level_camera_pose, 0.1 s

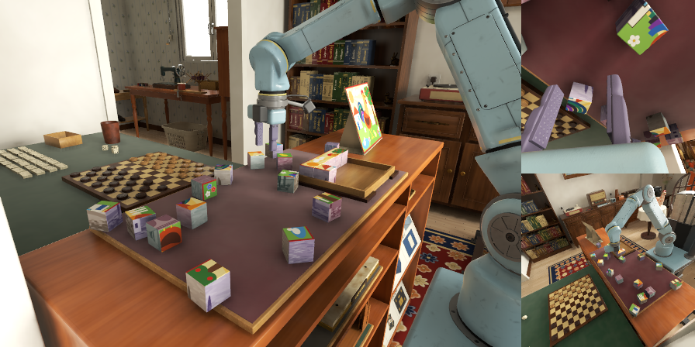R 26 196 729, 0 100 -1, 53 -1 -84, 49. Base. Camera 309, 0 34 94, 100 0 0
R507549432500600499553499416049 B500500500

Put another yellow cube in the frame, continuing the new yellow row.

R497551434499600499582500443049
